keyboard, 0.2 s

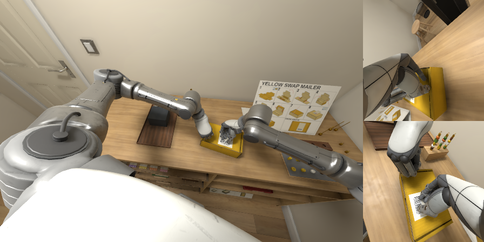R 242 576 324, 5 96 -28, -41 28 87, 15, tips 16 37 134, 25 68 136, 7 68 136, -11 65 131. L 136 580 366, 36 87 32, -31 -21 93, 6, tips 16 -34 134, 17 -65 134, 7 -47 80, -11 -43 71. Base. Head 26 52. Camera 667, 0 79 62, 100 0 0

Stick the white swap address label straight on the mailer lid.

R> a11 s23 z3 index 0 -3 -1 middle -1 -2 -1 L> z2 index -1 -1 1
